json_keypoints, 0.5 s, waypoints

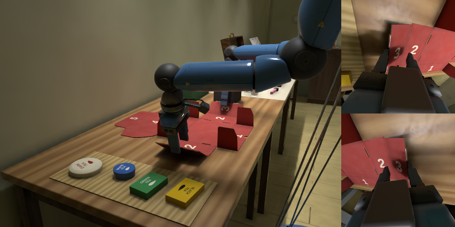R 474 -245 49, 0 28 -96, 1 -96 -28, 51. L 468 228 48, 1 -29 -96, 1 -96 29, 51. Base. Camera 119 913 396, 46 -83 -31, -88 -48 -2
{"right": {"points": [474.4, -278.7, 164.0, 473.8, -210.8, 58.9, 474.7, -278.3, 38.9]}, "left": {"points": [467.2, 262.9, 163.3, 468.4, 194.6, 58.5, 467.5, 262.3, 38.2]}, "base": [0.0, 0.0, 0.000]}

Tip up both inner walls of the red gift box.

{"right": {"points": [473.6, -266.1, 177.4, 472.8, -195.6, 74.1, 473.7, -262.3, 52.4]}, "left": {"points": [467.5, 248.6, 176.7, 468.3, 179.8, 72.3, 467.5, 246.9, 51.7]}}
